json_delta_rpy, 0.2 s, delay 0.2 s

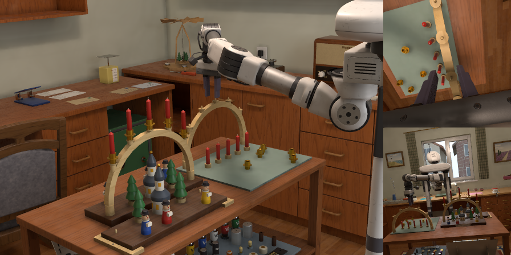R 812 -252 255, -1 0 -100, 98 -18 0, 35. Base. Camera -143 1484 706, 50 -82 -28, -86 -51 -3

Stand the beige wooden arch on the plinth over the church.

{"arm": {"position": {"x": 1.0, "y": 1.2, "z": -15.7}}}
